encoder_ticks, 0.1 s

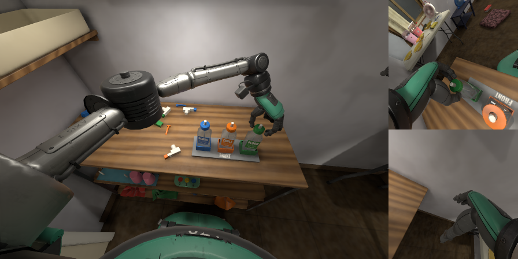R joints 68 88 -40 97 80 -77 18, 490 -499 350, 0 0 -100, 99 -17 0, 96, tips 15 -12 123, 21 106 124, 4 106 125, -13 107 122, -28 104 102. L joints 88 -8 -85 52 113 -73 -67, 451 -197 172, 0 1 -100, 51 86 1, 40, tips 15 -19 124, 23 -75 125, 7 -74 126, -10 -41 61, -22 -40 57. Torso joints 258. Base. Camera 127 7 545, 62 8 -78, 11 -99 -1
2819,3045,1597,3148,2959,1174,2251,96,15,-12,123,21,106,124,4,106,125,-13,107,122,-28,104,102,3047,1959,1076,2637,3334,1220,1291,40,15,-19,124,23,-75,125,7,-74,126,-10,-41,61,-22,-40,57,258,0,0,2048

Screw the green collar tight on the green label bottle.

2818,3047,1597,3147,2961,1176,2250,96,15,-12,123,21,106,124,4,106,125,-13,107,122,-28,104,102,3071,2064,1022,2845,3236,1409,1644,40,15,-19,124,24,-75,125,7,-74,126,-10,-41,63,-21,-39,59,259,0,0,2048
